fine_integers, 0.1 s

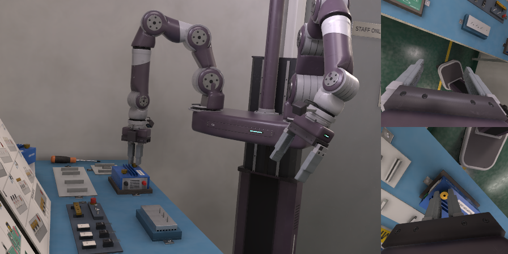R 242 -362 80, 0 0 -100, -34 94 -1, 19. L 420 299 216, 21 -38 -90, -47 -85 25, 94. Base. Camera 1382 688 431, -81 -57 -14, -59 81 7
24151,-36165,8039,-5498,30898,-82,1885,41968,29940,21613,27062,-6266,4279,9400,0,0,0

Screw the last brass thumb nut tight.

24146,-36205,8019,2442,31315,-72,1079,41951,29957,21606,27054,-6264,4282,9400,0,-4,3
